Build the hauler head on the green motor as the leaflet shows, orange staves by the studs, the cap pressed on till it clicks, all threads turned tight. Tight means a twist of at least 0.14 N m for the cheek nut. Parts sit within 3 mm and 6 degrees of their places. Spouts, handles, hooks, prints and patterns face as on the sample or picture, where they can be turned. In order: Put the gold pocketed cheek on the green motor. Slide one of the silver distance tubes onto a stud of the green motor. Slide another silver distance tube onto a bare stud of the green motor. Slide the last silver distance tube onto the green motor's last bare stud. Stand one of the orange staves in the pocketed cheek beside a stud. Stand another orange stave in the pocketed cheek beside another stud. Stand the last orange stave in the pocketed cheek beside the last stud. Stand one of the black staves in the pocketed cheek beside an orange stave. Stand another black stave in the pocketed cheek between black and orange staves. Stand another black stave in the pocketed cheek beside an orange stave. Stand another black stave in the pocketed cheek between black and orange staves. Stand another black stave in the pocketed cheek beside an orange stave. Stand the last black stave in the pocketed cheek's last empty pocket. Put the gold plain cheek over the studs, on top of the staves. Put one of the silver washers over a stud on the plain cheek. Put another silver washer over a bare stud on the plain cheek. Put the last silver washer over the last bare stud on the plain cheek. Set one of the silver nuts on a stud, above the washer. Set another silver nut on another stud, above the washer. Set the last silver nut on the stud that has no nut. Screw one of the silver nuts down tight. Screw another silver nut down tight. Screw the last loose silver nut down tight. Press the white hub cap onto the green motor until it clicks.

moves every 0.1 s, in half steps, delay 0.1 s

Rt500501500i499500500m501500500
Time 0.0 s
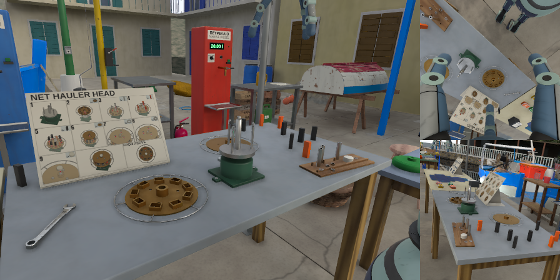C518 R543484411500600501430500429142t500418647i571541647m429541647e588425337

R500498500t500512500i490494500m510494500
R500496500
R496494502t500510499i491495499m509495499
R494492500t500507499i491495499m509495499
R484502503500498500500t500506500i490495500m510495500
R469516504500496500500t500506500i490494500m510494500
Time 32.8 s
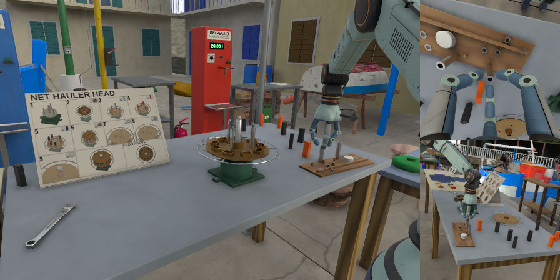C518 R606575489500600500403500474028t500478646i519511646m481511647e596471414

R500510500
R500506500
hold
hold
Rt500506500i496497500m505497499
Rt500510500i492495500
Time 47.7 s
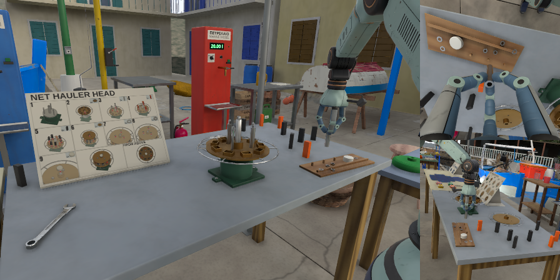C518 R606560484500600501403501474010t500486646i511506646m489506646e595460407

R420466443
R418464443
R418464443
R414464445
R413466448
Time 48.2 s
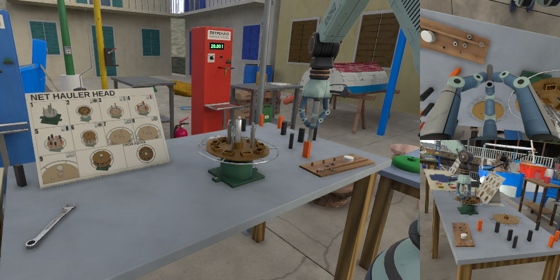C518 R583550468500600501403501475010t500486646i511506646m489506646e584446392

R412466450
R411466453i488492493m511492493
R411466459
R407464463
R405466470
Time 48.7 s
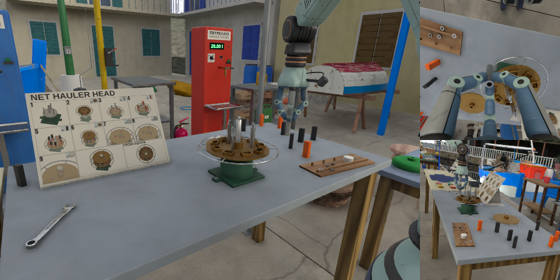C518 R559541454500600501403501475010t500486646i511506646m489506646e576439379

R401466481
R401468492
R400470499
R400474501
R418486502501500502500
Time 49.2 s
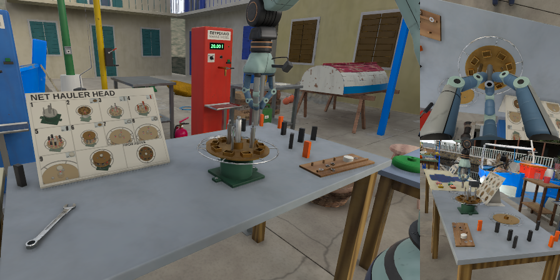C518 R532531449500600500403500475010t500486646i511506646m489506646e568439376

R440496501
R468504502
R488506503
R496506500
hold
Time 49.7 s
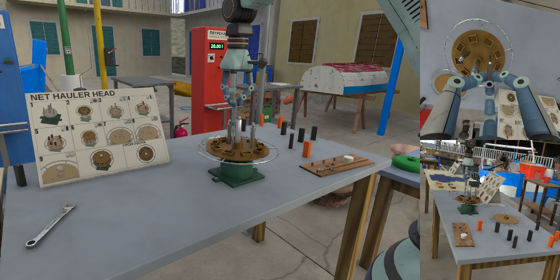C518 R518530449500600501403500475010t500486646i511506646m489506646e562443379

R500502500
hold
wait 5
R500502500
R500506500
R501508497501500497500
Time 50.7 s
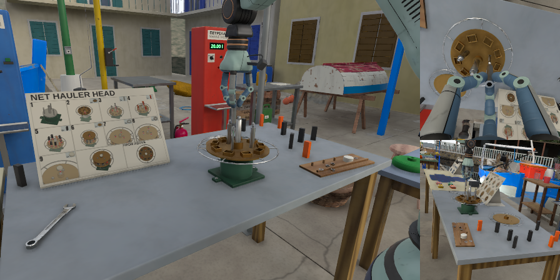C518 R518531449499600501403500475010t500486646i511506646m489506646e562443379

R499508498i489491493
R500508500
R501508502
R500510500
R500510500
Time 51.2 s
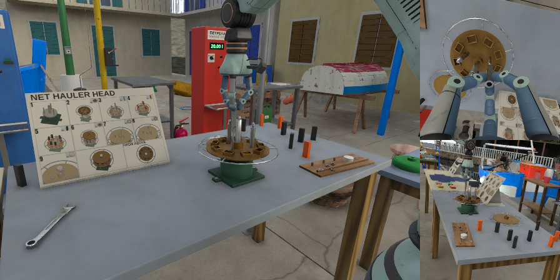C518 R518533449501600501403501475010t500486646i511505646m489506646e561444379

R500508500
hold
hold
hold
R500512500
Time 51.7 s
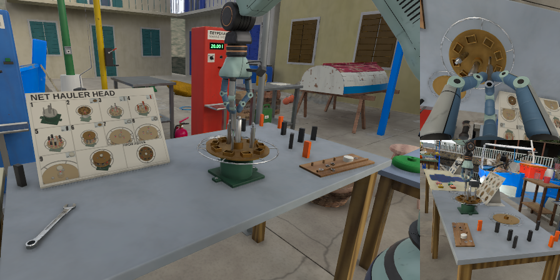C518 R518535449501600501403501475010t500486646i511505646m489506646e561444380

R500528500
R500540500i488493493m510492494
R500548500
R500552500
R500550500
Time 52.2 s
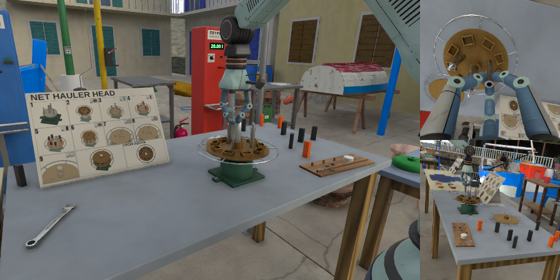C518 R518545449501600501403501475010t500486646i511506646m488506646e560446382

R500542500
R500532500
R500522500
R500514500t500508496i491494495m508494495
Rt500503499i497498499m503498499
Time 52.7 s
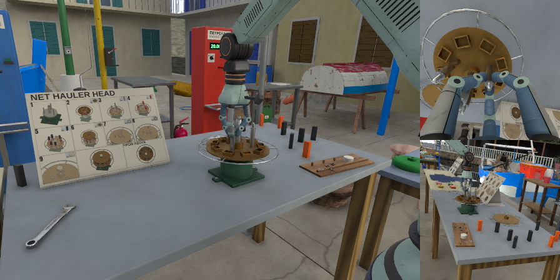C518 R518555449501600501403501475010t500486646i511506646m488506646e558449385

Rt500499500i501501500m499501500
Rt500497500i503502500m497502500
Rt500495500i504502500m496502500
Rt500494500i506503500m495503500
Rt500496500
hold
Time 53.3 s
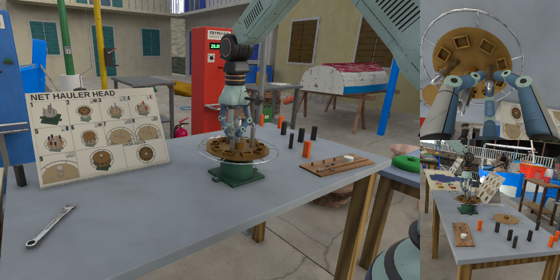C518 R518555449501600501403501475020t500481647i515508646m484508646e557450385

hold
hold
R500488500
R500472500t500494500i505504500m495504500
R501452502t500493500i506504500m494504500
